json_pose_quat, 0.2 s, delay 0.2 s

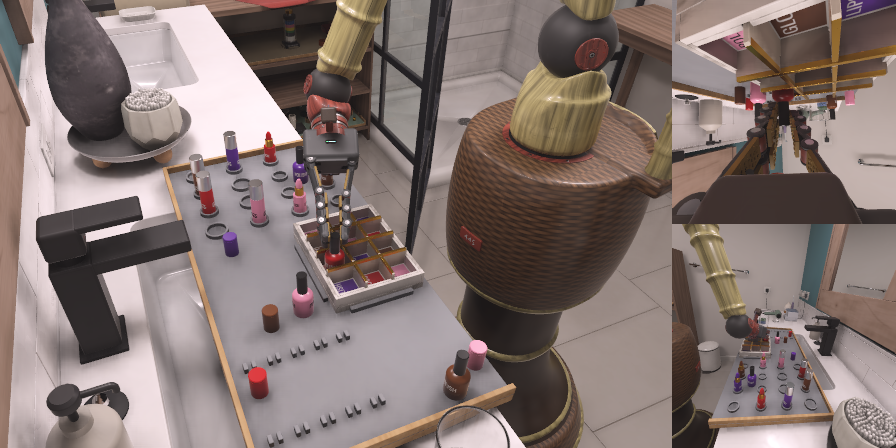R 534 16 101, 42 79 -45, -88 47 0, 15. Base. Camera 874 585 648, -40 -67 -63, -86 52 0
{"arm": {"position": [0.534, 0.016, 0.101], "rotation": [0.451, -0.437, 0.730, 0.269], "gripper": 0.015}, "base": [0.000, 0.000, 0.000]}

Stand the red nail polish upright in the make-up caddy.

{"arm": {"position": [0.534, 0.017, 0.099], "gripper": 0.030}}
